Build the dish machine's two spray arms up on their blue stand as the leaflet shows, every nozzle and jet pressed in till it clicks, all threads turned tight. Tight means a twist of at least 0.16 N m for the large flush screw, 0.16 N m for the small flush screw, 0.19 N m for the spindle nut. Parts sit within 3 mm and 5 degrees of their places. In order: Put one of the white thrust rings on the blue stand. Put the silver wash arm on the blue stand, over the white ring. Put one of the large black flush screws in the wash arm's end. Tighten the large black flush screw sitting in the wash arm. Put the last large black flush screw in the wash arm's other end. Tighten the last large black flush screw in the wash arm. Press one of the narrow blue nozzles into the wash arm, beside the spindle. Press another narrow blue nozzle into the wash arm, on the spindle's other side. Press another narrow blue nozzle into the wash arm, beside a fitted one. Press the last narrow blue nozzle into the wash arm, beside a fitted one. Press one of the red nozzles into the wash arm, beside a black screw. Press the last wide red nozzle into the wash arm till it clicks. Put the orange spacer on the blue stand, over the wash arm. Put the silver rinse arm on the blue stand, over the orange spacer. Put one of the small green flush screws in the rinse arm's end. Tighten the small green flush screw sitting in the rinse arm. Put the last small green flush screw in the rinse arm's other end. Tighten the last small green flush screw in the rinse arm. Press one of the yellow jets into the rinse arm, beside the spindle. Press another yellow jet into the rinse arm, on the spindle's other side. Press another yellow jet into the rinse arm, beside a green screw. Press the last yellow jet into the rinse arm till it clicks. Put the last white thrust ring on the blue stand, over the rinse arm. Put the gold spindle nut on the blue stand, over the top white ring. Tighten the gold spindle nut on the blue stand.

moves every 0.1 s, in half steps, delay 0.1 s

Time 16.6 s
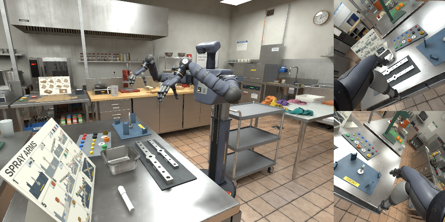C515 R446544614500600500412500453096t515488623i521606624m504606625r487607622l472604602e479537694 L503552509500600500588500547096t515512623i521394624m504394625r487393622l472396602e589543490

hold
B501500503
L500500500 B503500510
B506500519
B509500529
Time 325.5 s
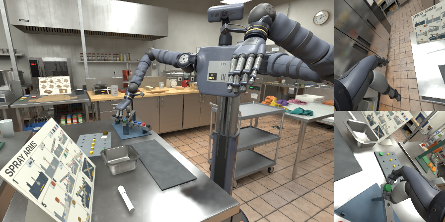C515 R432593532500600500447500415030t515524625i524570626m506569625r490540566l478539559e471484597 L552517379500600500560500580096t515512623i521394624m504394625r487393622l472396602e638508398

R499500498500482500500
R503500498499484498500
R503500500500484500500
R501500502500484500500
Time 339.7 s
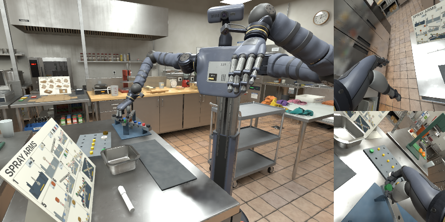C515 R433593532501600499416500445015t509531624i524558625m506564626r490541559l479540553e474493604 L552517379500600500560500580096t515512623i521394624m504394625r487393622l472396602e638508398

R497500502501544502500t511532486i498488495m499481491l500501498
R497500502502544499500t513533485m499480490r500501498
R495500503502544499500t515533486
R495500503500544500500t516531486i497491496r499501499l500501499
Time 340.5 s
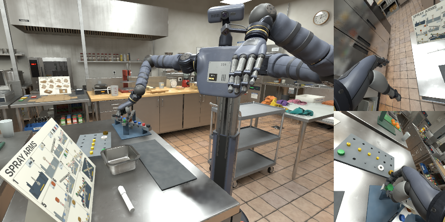C515 R431592531499600499401499511000t523543620i522553623m506559624r490543556l478542551e469501597 L552517378500600500560500580096t515512623i521394624m504394625r487393622l472396602e638508398

R499500513502536499500t503522490i499496499m498478489
Rt494514494i499489496m499489496
R511502505500504497500t493510496
Rt494508497m504495499
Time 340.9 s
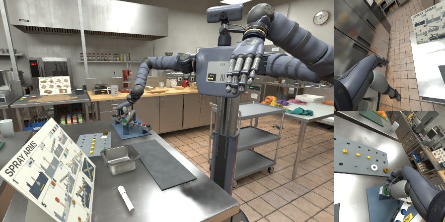C515 R430592532499600499403499523000t525550618i524557625m504553622r490543556l478542551e467503596 L551517379500600500560500580096t515512623i521394624m504394625r487393622l472396602e638508398

Rt493507498m502494498
R513502501t494503499i497488496m500495498r500500501l500500501
R513498501t492491503i499498499m500504500r500499502l501499503
R513494501t490478505i500508500m500513502r500498505l501498507
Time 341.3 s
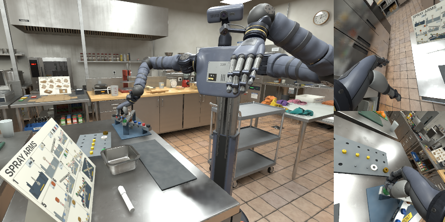C515 R430592532499600500403500523000t525550618i524558625m505554623r490543557l478541552e467503596 L551517379500600500560500580096t515512623i521394624m504394625r487393622l472396602e638508398

R513490501t490473506i501511500m501515502r500497508l501498505
R514490502t489469506i500511500m501514502r500498507l500499503
R510492508t488474503m500507501l500500502
R503496505500492500500t493486501r500500502
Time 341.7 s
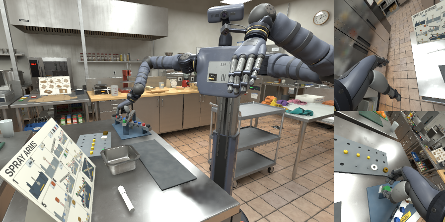C515 R432590532500600500403500523034t514521624i524569625m506570625r490540565l478539557e468502596 L553517379500600500560500580096t515512623i521394624m504394625r487393622l472396602e638508398

R500500500500478500500t499500500r500500502
R499502498502466499500t502506500r500500501l500500502
R502500499502464499500t503507500
R504498499499464498500t502504500
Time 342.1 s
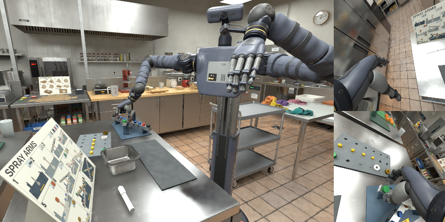C515 R432590532500600501400500502034t514521624i524570625m506571625r490540566l478539559e470499599 L552517379500600500560500580096t515512623i521394624m504394625r487393622l472396602e638508398

R506496501497464500500l501500500e520484522
R504498502498464501500
R500500500500464500500
R501502502500466500500
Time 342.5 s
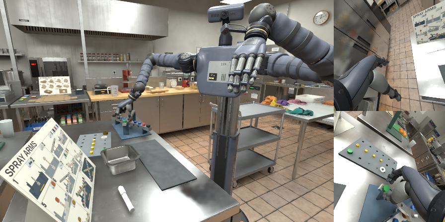C515 R433590532500600500403500474033t514523624i524570625m506571625r490540566l479539559e474496603 L552517379500600500560500580096t515512623i521394624m504394625r487393622l472396602e638508398

R502500499498466501500
R502498499500466500500
R503498500500464500500
R501498502500472500500
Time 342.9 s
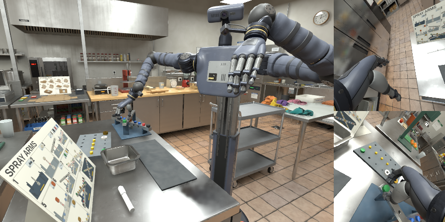C515 R433590532500600500414500449033t514523624i524570625m506571625r490540566l479539559e476493605 L552517379500600500560500580096t515512623i521394624m504394625r487393622l472396602e638508398

hold
hold
hold
hold
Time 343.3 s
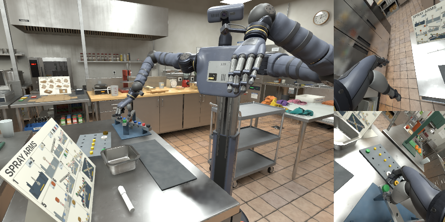C515 R433590532500600500416500445033t514523624i524570625m506571625r490540566l479539559e476492605 L552517379500600500560500580096t515512623i521394624m504394625r487393622l472396602e638508398

R500506500t501503500i500499500m500498500
R497512500t501508499i500497500m500496499r500500498l500500499
R497514500t501503500i500499500m500498500r500501500l500499500
R498514501t500499500m501500500r500500501
R500510500m500501500r500500501l500500501
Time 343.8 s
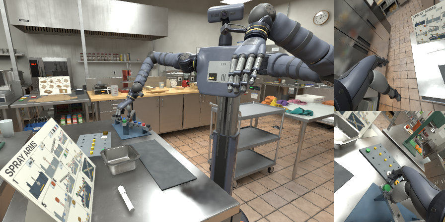C515 R432592532500600500416500445026t515527624i524568625m506568625r490540565l479539559e475493604 L552517379500600500560500580096t515512623i521394624m504394625r487393622l472396602e638508398

Rm500501500
hold
hold
R498500501t500509500i500492500m500492500
R496498501t500512500i500488500m500488500
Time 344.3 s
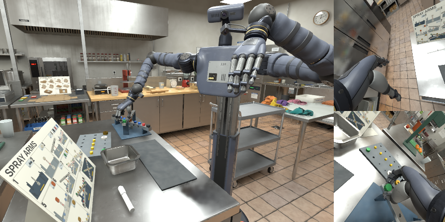C515 R432593532500600500416500445030t515524624i524569625m506569625r490540566l478539560e475494604 L552517379500600500560500580096t515512623i521394624m504394625r487393622l472396602e638508398

Rt500507500i500493500m500494500
Rt501509497i499499499m500498498r500500499l501500499
Rt502523491i498495497m500493495r500500497l501500497
R498500501t504533485i498489495m499487493
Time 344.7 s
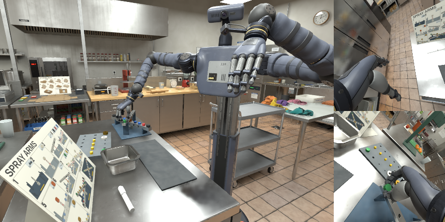C515 R432593533500600500416500445018t515530624i523562625m506564625r490540565l479539559e475494604 L552517379500600500560500580096t515512623i521394624m504394625r487393622l472396602e638508398

Ri498487495m499486493r500500497
Rt503532486i498485494m499483492r500500497l501500497
hold
Rr500500497
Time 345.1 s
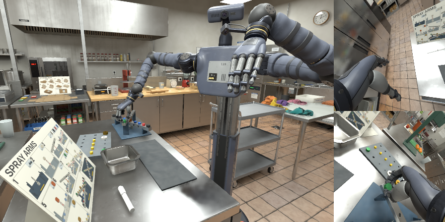C515 R432593533500600500416500445015t516532624i524561624m506563625r490540562l479539556e475494604 L552517379500600500560500580096t515512623i521394624m504394625r487393622l472396602e638508398

Rr500500497l500500498
hold
R497500500500502500500
R497500500500514500500i497486495r500501498l500501498
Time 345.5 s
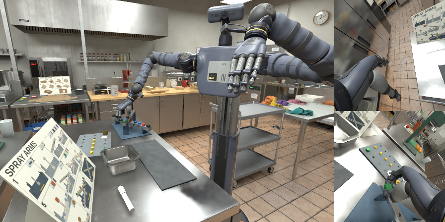C515 R432593533501600500416501446015t516532624i524561624m506563625r490540559l479539553e475494604 L552517379500600500560500580096t515512623i521394624m504394625r487393622l472396602e638508398

R497498500498530501500
R497498500498536501500
R497500500500538500500r500501499l500501499
R497500502502538499500
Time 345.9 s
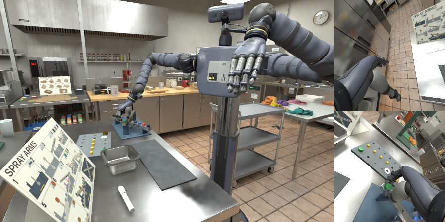C515 R432593532501600500405501470015t510532623i523559624m506564625r490541557l479541551e473496603 L552517379500600500560500580096t515512623i521394624m504394625r487393622l472396602e638508398

R497498502501536502500t509532486i498488496m499482492r499501499
R498498504501524502500
Rt513532486i498489496r499501499l500501500
hold
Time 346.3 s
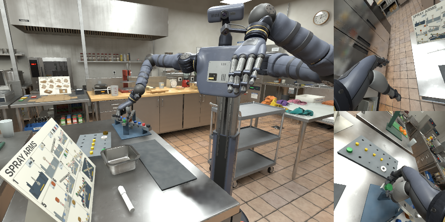C515 R432593532500600500401500483014t508532623i524559624m506565625r490542556l478541551e472498601 L552517379500600500560500580096t515512623i521394624m504394625r487393622l472396602e638508398

hold
R498500504500500500500t507517495i499494498m500490496
Rt499500500i500499500m501500500l500499500
R498500504502498499500t499499500i500501500m500502500
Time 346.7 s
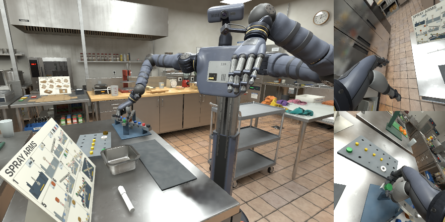C515 R432593532500600499402500482016t509531624i524559625m506565625r490542556l478542551e472498601 L552517379500600500560500580096t515512623i521394624m504394625r487393622l472396602e638508398

Rt500498500i499503500m500503500
R498500504500498500500t500497500i500504500m500504500
Rt502492500i500509500m500507500r500499502l501500501
R501500502500496500500t505493500i500509500m500504500r500498506l501498503
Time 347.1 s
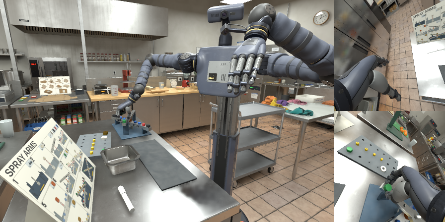C515 R432593533501600500402500481029t509525624i524566625m506571625r490541557l478541551e472497602 L552517379500600500560500580096t515512623i521394624m504394625r487393622l472396602e638508398

R502496499t506495500m500501500r500500505l501498505
R500476497500498500500t504499501r500499503l500499503
R498458490500498500500i500501501r500500502l500500502
R490464461500492500500t501501500r500500502l501500502
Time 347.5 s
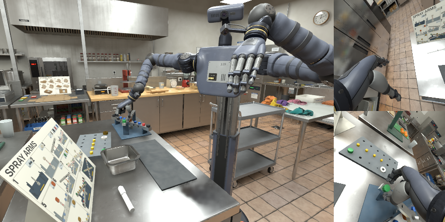C515 R431587531500600500402500478034t514522625i524571625m506571625r490540562l478539555e473496603 L552517379500600500560500580096t515512623i521394624m504394625r487393622l472396602e638508398

R482480429500486500500r500500502l501500502
R477500411500482500500r500500502
R474516406500480500500r500500502l500500502
R475528408500482500500r500500502
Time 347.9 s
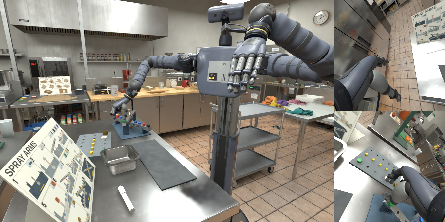C515 R428587514501600500406501466033t514523624i524571626m506571625r490541564l479539557e466504594 L552517379500600500560500580096t515512623i521394624m504394625r487393622l472396602e638508398

R477534411500484500500r500500502l500500502
R479540414498486501500
R480546416498486501500
R481548421498486501500
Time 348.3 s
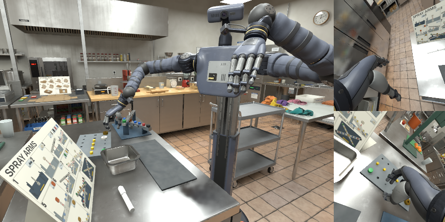C515 R424596495501600500410501456033t514523624i524571626m506571625r490541566l478539559e459515579 L552517379500600500560500580096t515512623i521394624m504394625r487393622l472396602e638508398

R481548423500488503500e478538427
R481542435500490503500e483530434
R486530449498492501500e491524452
R494516475500496500500e497516475
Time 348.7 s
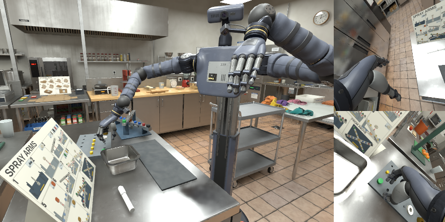C515 R420605480501600500414501449033t514523624i524571626m506571625r490541566l478539559e456522565 L552517379500600500560500580096t515512623i521394624m504394625r487393622l472396602e638508398

R500504493
hold
hold
R491512491
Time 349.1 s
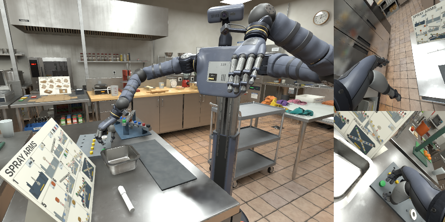C515 R420606479500600500414500448033t514523624i524571626m506571625r490541566l478539559e456523564 L552517379500600500560500580096t515512623i521394624m504394625r487393622l472396602e638508398

R482526481
R480534482
R485536486
R491534491
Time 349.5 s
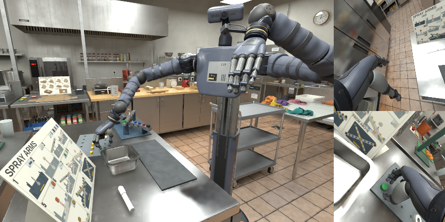C515 R417613475501600500414501448033t514523624i524571626m506571625r490541566l478539559e456528558 L552517379500600500560500580096t515512623i521394624m504394625r487393622l472396602e638508398

R496528498
R501514502
hold
R500500500
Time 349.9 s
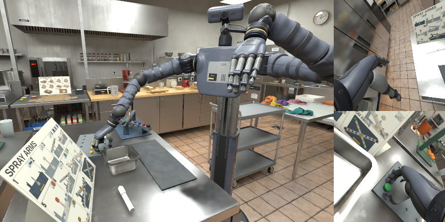C515 R416617475500600500414500448033t514523624i524571626m506571625r490541566l478539559e457530556 L552517379500600500560500580096t515512623i521394624m504394625r487393622l472396602e638508398

hold
Rt501503500i500494500m500496500
Rt501504500m500495500
R498500501i500494500m500495500
Rt500504501i500493500m500495500
Ri500494500m500495500
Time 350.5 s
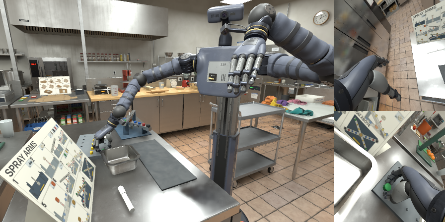C515 R416617475500600500414500448023t515526624i524564626m506565625r490541566l478539559e457530556 L552517379500600500560500580096t515512623i521394624m504394625r487393622l472396602e638508398

Rt500504500i500493500m500495500
Rt500500499i499499499m500495500
Rm500494500
Rt500507499i499495499m500499499
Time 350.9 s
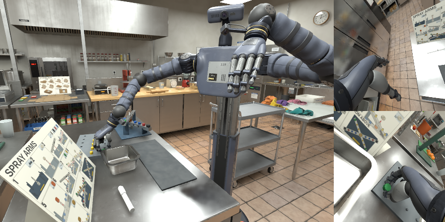C515 R416617475500600500414500448020t515526625i524561626m506561626r490541566l478539559e457530556 L552517379500600500560500580096t515512623i521394624m504394625r487393622l472396602e638508398

Rt501514497i499492498m500498498r500500498l501500499
R501502502t501517496i499490498m500497497r500500497l501500497
Rm500495497
Rr500500497
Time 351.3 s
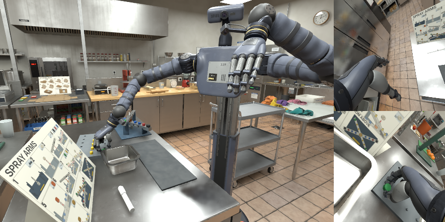C515 R416617475500600500414500448017t514528624i524560626m506561625r490540563l479539557e457530556 L552517379500600500560500580096t515512623i521394624m504394625r487393622l472396602e638508398

Rt502515496i498490497m499494498r500500497l501501498
Rt503516496l501501498
R500488503t503519495i498489496m499492497r500500497l500500498
R501462504i498488496l500500498
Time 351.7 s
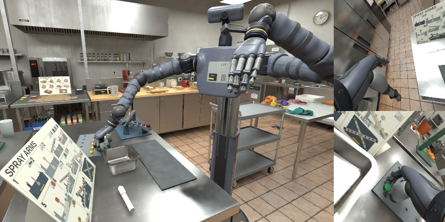C515 R416616475500600500414500448017t514529624i525560626m506560625r490541561l479540555e457529557 L552517379500600500560500580096t515512623i521394624m504394625r487393622l472396602e638508398

R502442523r500501497l500500498
R509438555500502500500i497488496l500501498
R515440577500506500500
R517442588500506500500t503519494r500501498l500501498
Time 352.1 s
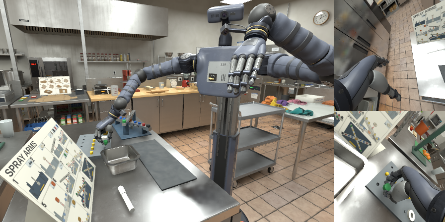C515 R417603485500600500413500450016t514529625i525560626m506560625r490541558l478541552e457521569 L552517379500600500560500580096t515512623i521394624m504394625r487393622l472396602e638508398

R517444591499506498500
R515446592500506497500
R516446589502506499500r500501499l500501500
R517444591500506500500
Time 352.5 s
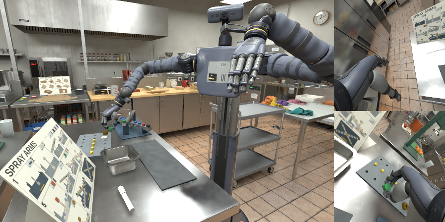C515 R420589508500600500411500455016t514529624i525560626m506560625r490542556l478542551e462509588 L552517379500600500560500580096t515512623i521394624m504394625r487393622l472396602e638508398

R518446592499506498500
R516448593500506497500
R518456595502506499500e561448562
R517468598500506500500e566450559
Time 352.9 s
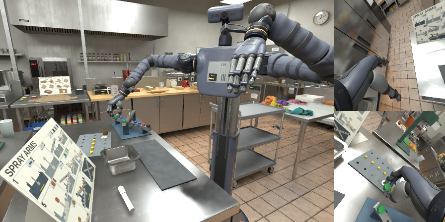C515 R423580526500600500409500459016t514529624i525560626m506560625r490543556l478542551e474496603 L552517379500600500560500580096t515512623i521394624m504394625r487393622l472396602e638508398

R518478602499506498500e567452551
R517486605500506500500
R520496606500508500500
R520498606502508499500
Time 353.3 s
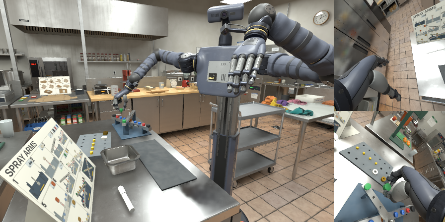C515 R427576552500600500407500464016t514529624i525560626m506560625r490543556l478542551e489485614 L552517379500600500560500580096t515512623i521394624m504394625r487393622l472396602e638508398

R517500605502506499500
R517500605500506500500
R518500607499508498500
R520500606500508497500
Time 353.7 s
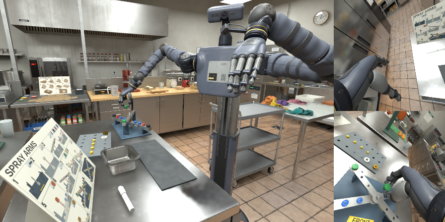C515 R429576573500600500405500468016t515529624i525560626m506560625r490543556l478542551e500475617 L552517379500600500560500580096t515512623i521394624m504394625r487393622l472396602e638508398

R517502605502508499500
R517504605500506500500
R519512604500506500500
R518524599500508500500
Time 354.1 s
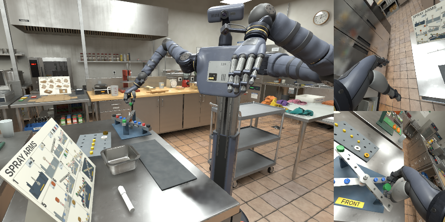C515 R433578596501600500404501473016t514529624i525560626m506560625r490543556l478542551e504468616 L552517379500600500560500580096t515512623i521394624m504394625r487393622l472396602e638508398

R516532589500506500500
R513530574500504500500
R510522549503504500500
R504510519
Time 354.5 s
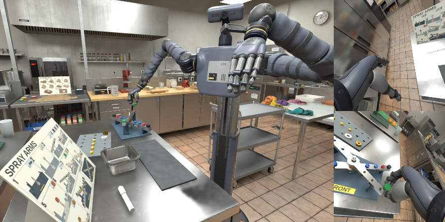C515 R435584612500600500403500477016t514529624i525560626m506560625r490543556l478542551e504471618 L552517379500600500560500580096t515512623i521394624m504394625r487393622l472396602e638508398

Ri497487495m500494497
R502498499500500500500
hold
hold
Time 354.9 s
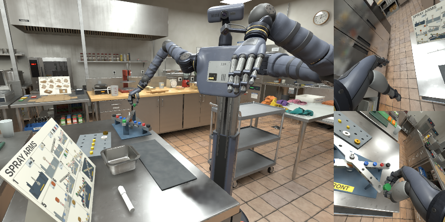C515 R435584612500600500403500477016t514529624i524560626m506560625r490543556l478542551e504471618 L552517379500600500560500580096t515512623i521394624m504394625r487393622l472396602e638508398

R499502498
R498506497
R498508494
R498508494
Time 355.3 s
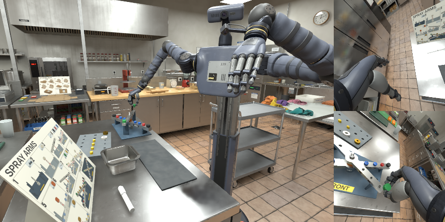C515 R435585612500600500403500477016t514529624i524560626m506560625r490543556l478542551e504473618 L552517379500600500560500580096t515512623i521394624m504394625r487393622l472396602e638508398

R498508494
R498508494
R498508494
R498508494
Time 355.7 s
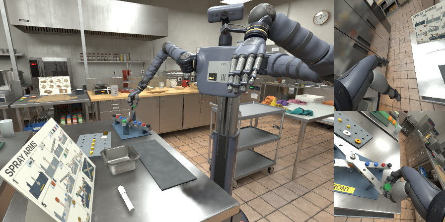C515 R434587610500600500403500477016t514529624i524560626m506560625r490543556l478542551e504475619 L552517379500600500560500580096t515512623i521394624m504394625r487393622l472396602e638508398

R497508495
R497510495
R500510497
R500510497
